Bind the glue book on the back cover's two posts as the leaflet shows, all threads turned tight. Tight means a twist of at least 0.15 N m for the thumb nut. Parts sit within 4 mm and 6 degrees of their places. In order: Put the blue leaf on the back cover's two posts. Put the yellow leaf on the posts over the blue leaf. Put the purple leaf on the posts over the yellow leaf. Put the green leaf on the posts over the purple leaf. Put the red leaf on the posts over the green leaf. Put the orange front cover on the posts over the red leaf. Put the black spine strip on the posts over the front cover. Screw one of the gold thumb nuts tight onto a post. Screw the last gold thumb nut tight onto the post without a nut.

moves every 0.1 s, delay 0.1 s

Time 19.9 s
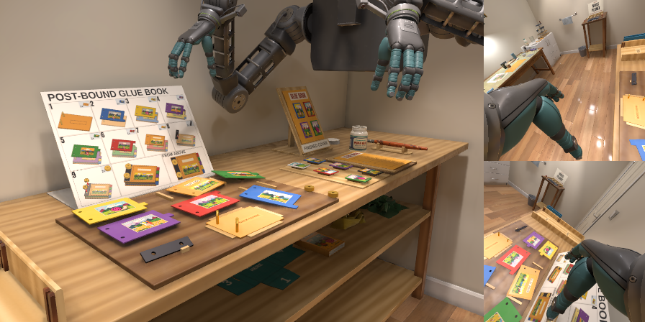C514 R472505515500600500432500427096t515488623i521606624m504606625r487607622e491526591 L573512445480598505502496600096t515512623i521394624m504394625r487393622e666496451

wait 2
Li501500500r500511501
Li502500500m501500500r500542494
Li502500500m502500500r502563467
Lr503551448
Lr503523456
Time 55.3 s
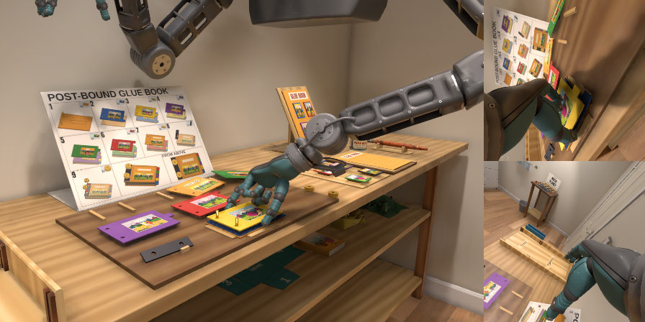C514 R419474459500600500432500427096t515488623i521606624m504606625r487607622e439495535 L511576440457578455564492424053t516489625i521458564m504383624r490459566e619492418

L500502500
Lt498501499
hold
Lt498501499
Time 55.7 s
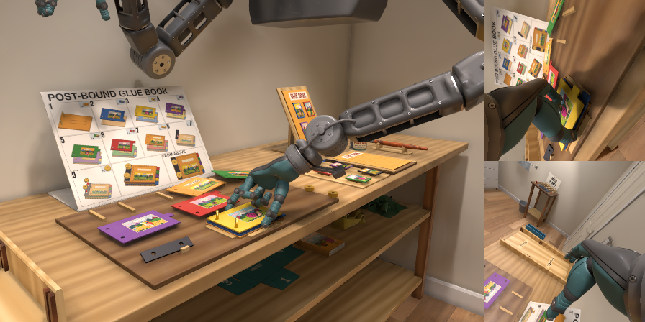C514 R419474459500600500432500427096t515488623i521606624m504606625r487607622e439495535 L510577440457578455564492424054t516490625i521458564m504383624r490459566e619492418

Lt498498500
L501501499t498506500m500493498
hold
Lt499507500
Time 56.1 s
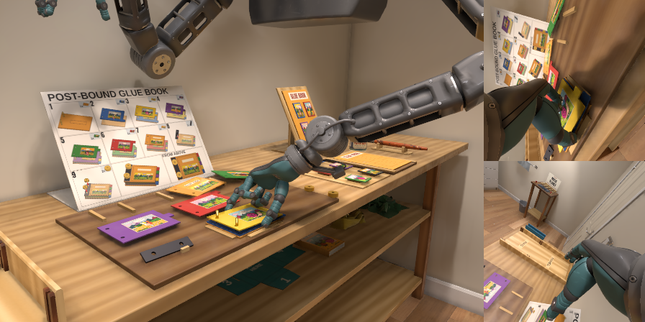C514 R419474459500600500432500427096t515488623i521606624m504606625r487607622e438495535 L511577440457578455564492424060t513495624i521458564m503382624r490459566e619492418

Lm501494498
Lt501500500m500498499
Lt501497500
Lm500501500
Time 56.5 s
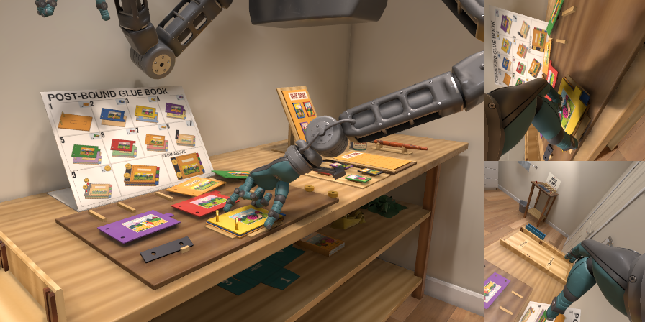C514 R419474459500600500432500427096t515488623i521606624m504606625r487607622e438495535 L511577440457578455564492424066t514498624i521458564m504376622r490459566e619492418

hold
Lt500499500
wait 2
L498488500t500499500
L493478499
L475475495500499500500
L455482491
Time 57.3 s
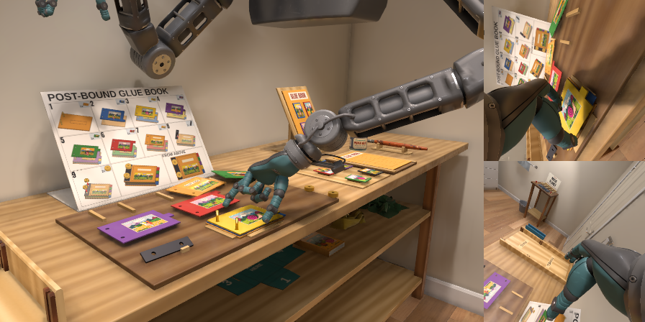C514 R419474459500600500432500427096t515488623i521606624m504606625r487607622e438495535 L509572440457578455564491424064t514496624i521458564m504376622r490459566e617491415

L440488489500499501500
L437493489500499500500
L437498489501498500500
L437500490501498500500
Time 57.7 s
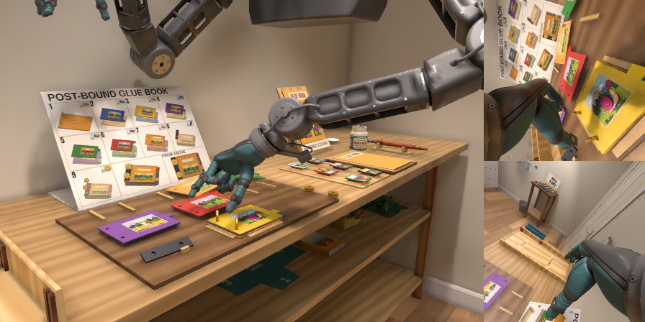C514 R419474459500600500432500427096t515488623i521606624m504606625r487607622e438495535 L489568435458578454566491425064t514496624i521458564m504376622r490459566e602495412

L440504490
L446507491500499500500
L459511493
L474512495
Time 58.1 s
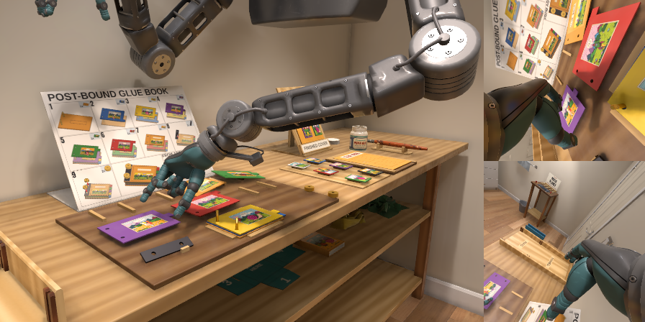C514 R419474459500600500432500427096t515488623i521606624m504606625r487607622e438495535 L463570430459578453568492427064t514496624i521458564m504376622r490459566e576498413

L489509498
hold
hold
hold
